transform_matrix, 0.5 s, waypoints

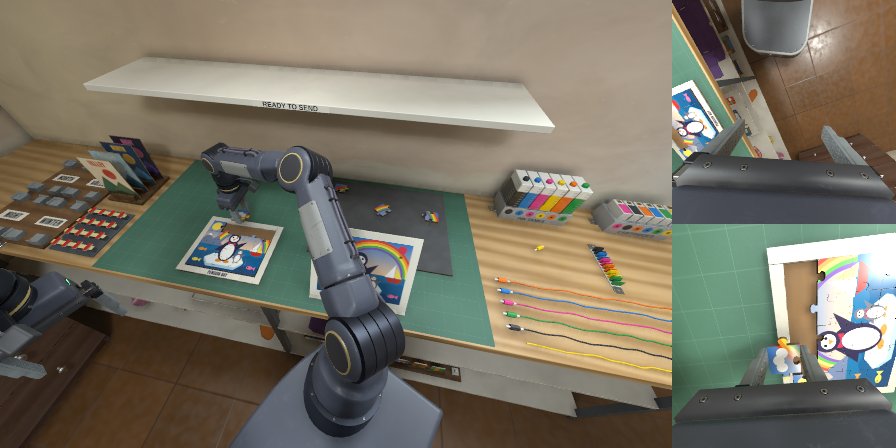R 627 -337 55, 0 0 -100, -42 91 0, 44. L 437 88 240, 0 0 -100, 0 100 0, 110. Base. Head -53 49. Camera 20 -63 675, 39 -53 -75, -80 -60 0
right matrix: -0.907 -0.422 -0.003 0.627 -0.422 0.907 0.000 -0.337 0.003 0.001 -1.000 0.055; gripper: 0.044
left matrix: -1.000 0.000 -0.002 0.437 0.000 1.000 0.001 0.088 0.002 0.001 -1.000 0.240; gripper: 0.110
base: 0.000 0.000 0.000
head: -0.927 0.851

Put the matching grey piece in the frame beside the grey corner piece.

right matrix: -0.904 -0.428 0.001 0.642 -0.428 0.904 0.003 -0.291 -0.002 0.002 -1.000 0.040; gripper: 0.035
left matrix: -1.000 0.000 -0.001 0.437 0.000 1.000 0.000 0.088 0.001 0.000 -1.000 0.240
base: 0.000 0.000 0.001
